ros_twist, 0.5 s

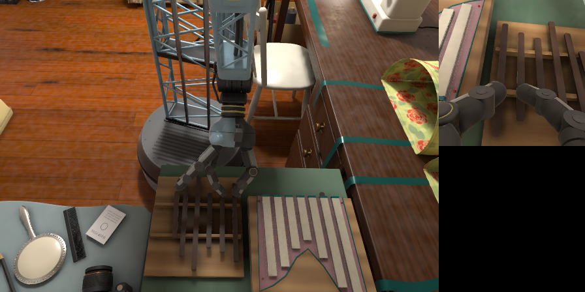R 532 335 73, 74 20 -64, 30 -95 5, 11, tips 0 -19 176, 30 122 160, 0 15 178, -30 122 160. Camera 852 397 706, -56 -16 -81, -30 95 2

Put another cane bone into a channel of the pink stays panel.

twist: {linear: {x: 0.124, y: -0.171, z: -0.006}, angular: {x: 0.00, y: 0.00, z: 0.07}}
gripper: {position: 0.020}
thumb: {thumb_x: 0.000, thumb_y: 0.000, thumb_z: 0.000}
index: {index_x: 0.000, index_y: 0.000, index_z: 0.000}
middle: {middle_x: 0.000, middle_y: 0.000, middle_z: 0.000}
ring: {ring_x: 0.000, ring_y: 0.002, ring_z: -0.001}
